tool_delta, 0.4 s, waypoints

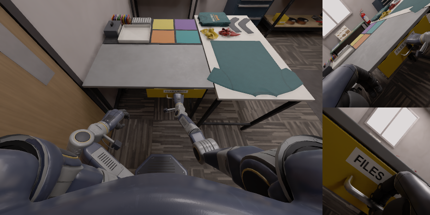R 117 774 535, 1 82 57, 0 -57 82, 0, tips 15 42 123, 24 52 124, 7 49 123, -10 42 56, -22 42 51. L -191 538 226, 8 97 24, -34 26 -91, 27, tips 15 -26 124, 23 -68 126, 6 -68 126, -10 -40 66, -22 -39 60. Base. Head 0 60. Camera 1430, 0 87 50, 100 0 0

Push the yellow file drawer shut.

R500501502500500500501t500526487i498493498m498491494r500499501l500500500 L500500500500500500501m500500500r500500500l500500500 B500500500 E501500
